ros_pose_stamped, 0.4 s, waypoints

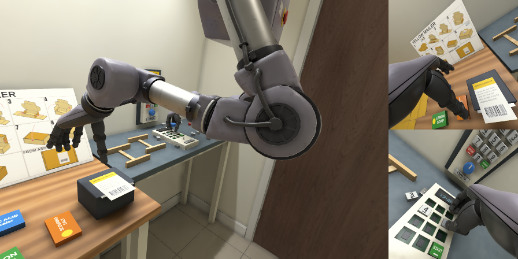R 396 -359 45, -1 0 -100, 98 -19 -1, 25, tips 15 26 124, 22 67 125, 5 66 125, -11 40 66, -27 37 59. L 260 299 187, 0 0 -100, -100 0 0, 96, tips 15 12 123, 26 -105 124, 5 -106 125, -16 -106 122, -40 -102 103. Base. Camera -161 618 443, 38 -87 -32, -89 -43 13
right_pose: {position: {x: 0.3963, y: -0.3594, z: 0.0455}, orientation: {x: -0.773, y: -0.635, z: 0.004, w: 0.002}}
right_gripper: {position: 0.0253}
right_thumb: {thumb_x: 0.0146, thumb_y: 0.0262, thumb_z: 0.1237}
right_index: {index_x: 0.0222, index_y: 0.0668, index_z: 0.1252}
right_middle: {middle_x: 0.0050, middle_y: 0.0662, middle_z: 0.1250}
right_ring: {ring_x: -0.0113, ring_y: 0.0401, ring_z: 0.0660}
right_little: {little_x: -0.0270, little_y: 0.0373, little_z: 0.0591}
left_pose: {position: {x: 0.2603, y: 0.2992, z: 0.1874}, orientation: {x: 0.707, y: -0.707, z: 0.000, w: 0.000}}
left_gripper: {position: 0.0960}
left_thumb: {thumb_x: 0.0150, thumb_y: 0.0120, thumb_z: 0.1231}
left_index: {index_x: 0.0259, index_y: -0.1054, index_z: 0.1244}
left_middle: {middle_x: 0.0050, middle_y: -0.1062, middle_z: 0.1253}
left_ring: {ring_x: -0.0161, ring_y: -0.1063, ring_z: 0.1217}
left_little: {little_x: -0.0397, little_y: -0.1020, little_z: 0.1032}
base: {forward: 0.0000, left: 0.0000, turn_left: 0.000}

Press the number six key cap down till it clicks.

right_pose: {position: {x: 0.3967, y: -0.3606, z: 0.0710}, orientation: {x: -0.776, y: -0.631, z: 0.002, w: 0.002}}
right_gripper: {position: 0.0225}
right_thumb: {thumb_x: 0.0149, thumb_y: 0.0284, thumb_z: 0.1236}
right_index: {index_x: 0.0224, index_y: 0.0667, index_z: 0.1252}
right_middle: {middle_x: 0.0050, middle_y: 0.0661, middle_z: 0.1250}
right_ring: {ring_x: -0.0115, ring_y: 0.0401, ring_z: 0.0654}
right_little: {little_x: -0.0272, little_y: 0.0373, little_z: 0.0592}
left_pose: {position: {x: 0.2600, y: 0.2999, z: 0.1880}, orientation: {x: 0.707, y: -0.707, z: 0.000, w: 0.000}}
base: {forward: -0.0003, left: -0.0001, turn_left: 0.000}
